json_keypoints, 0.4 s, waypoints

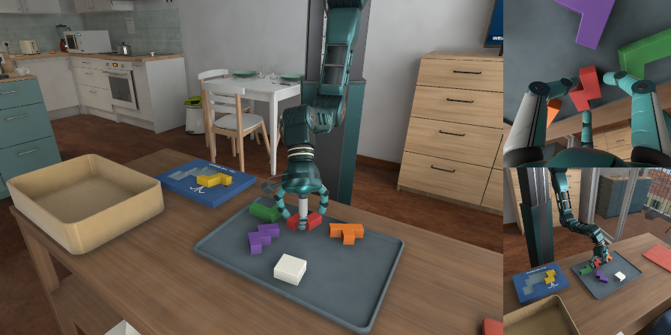R 476 -130 29, -7 3 -100, -100 -6 7, 67, tips 0 -24 153, 32 19 152, -55 32 152. Base. Camera 1151 -173 475, -90 -10 -42, -10 99 -2
{"arm": {"points": [484.8, -133.9, 149.1, 519.4, -127.1, 26.4, 432.7, -132.6, 32.6], "thumb": [0.0, -24.2, 152.6], "index": [32.5, 18.8, 152.4], "middle": [-55.3, 31.9, 152.3]}, "base": [0.0, 0.0, 0.000]}

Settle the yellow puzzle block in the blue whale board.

{"arm": {"points": [484.6, -133.8, 174.0, 519.2, -126.8, 51.4, 432.9, -132.9, 57.4], "thumb": [0.0, -24.0, 153.0], "index": [32.2, 18.3, 153.1], "middle": [-55.8, 31.7, 152.6]}, "base": [0.3, 0.0, 0.000]}
